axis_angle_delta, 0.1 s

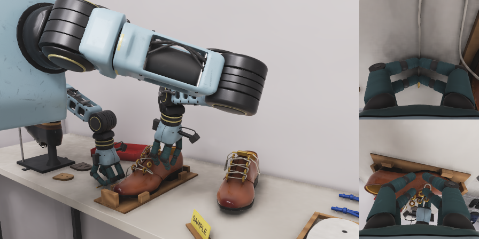R 430 -106 107, 13 29 -95, -97 -15 -18, 11, tips 19 -14 131, 19 14 131, -19 14 131, -19 -14 131. L 385 109 -7, 3 0 -100, 2 -100 0, 0, tips 19 6 110, 19 -7 110, -19 -7 109, -19 7 109. Base. Camera -231 -683 396, 77 61 -18, 62 -79 -2

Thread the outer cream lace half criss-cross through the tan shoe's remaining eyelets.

right position: 0.0 0.0 0.0; thumb: 0.0 -0.1 0.0; index: 0.0 0.1 0.0; middle: 0.0 0.1 0.0; ring: 0.0 0.0 0.0
left position: 0.0 0.1 -0.3; rotation: 0.16 -0.94 0.29 0.1; thumb: 0.0 -0.3 -0.3; index: 0.0 0.5 -0.4; middle: 0.0 0.4 -0.3; ring: 0.0 -0.4 -0.3
base: 0.0 0.0 0.0
